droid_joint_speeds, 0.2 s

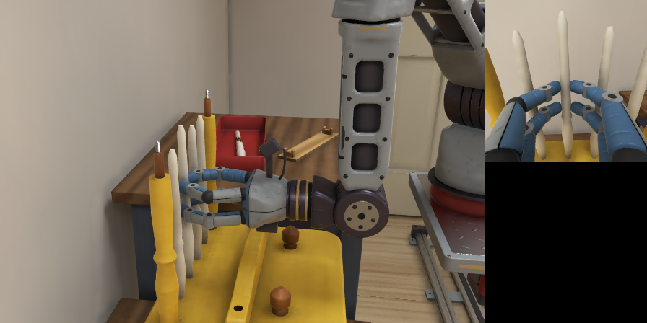R joints -47 45 138 47 -91 93, 801 253 875, 100 0 -2, 0 -100 -1, 10, tips 18 -14 145, 18 12 145, -18 14 145, -18 -14 145. Torso joints 303. Base. Camera 619 913 1191, 14 -92 -36, -99 -15 0

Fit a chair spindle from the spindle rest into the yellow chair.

[0.00, 0.16, -0.04, 0.00, -0.08, 0.08, 1.00, 0.000, 0.000, 0.000, 0.000, 0.000, 0.000, 0.000, 0.000, 0.000, 0.000, 0.000, 0.000, 0.000, 0.000, 0.000, 0.00]
